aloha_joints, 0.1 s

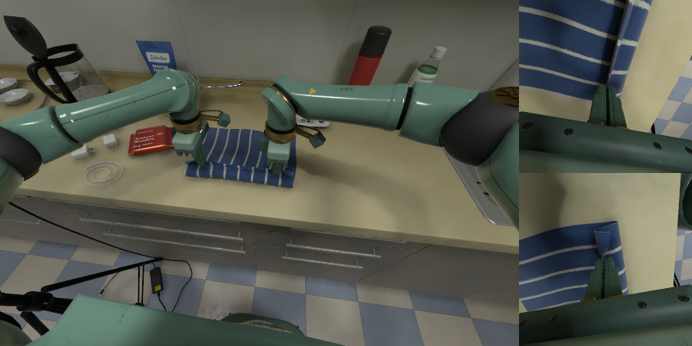R joints 97 4 -102 75 -115 93 -49, 496 20 47, -1 0 -100, -100 -3 1, 2. L joints 77 45 -74 99 114 -114 0, 494 234 48, -1 -1 -100, -100 -2 1, 2. Torso joints 330. Camera 144 12 474, 61 10 -79, 16 -99 0
[1.337, 0.788, -1.290, 1.726, 1.990, -1.986, -0.001, 0.02, 1.684, 0.077, -1.783, 1.317, -2.005, 1.630, -0.851, 0.02, 0.330]

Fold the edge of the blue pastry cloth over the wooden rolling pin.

[1.320, 0.735, -1.277, 1.617, 1.943, -1.964, -0.074, 0.01, 1.660, 0.039, -1.794, 1.196, -1.996, 1.610, -0.923, 0.02, 0.330]
